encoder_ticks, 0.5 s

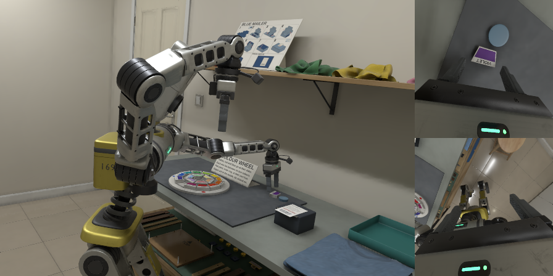R joints -8 144 54 96 -28 108 -132, 283 -189 450, 0 0 -100, 0 -100 0, 110. L joints 67 42 -37 40 -122 91 -44, 572 474 53, 14 -9 -99, -52 -86 0, 79. Torso joints 384. Base. Camera 272 -1117 598, -3 98 -20, 99 5 9
1958,3688,2660,3137,1724,3272,547,110,2806,2526,1624,2501,655,3085,1551,79,384,0,0,2048

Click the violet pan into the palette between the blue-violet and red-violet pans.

1957,3688,2660,3137,1724,3273,547,110,2798,2522,1619,2483,663,3067,1504,79,384,0,0,2048
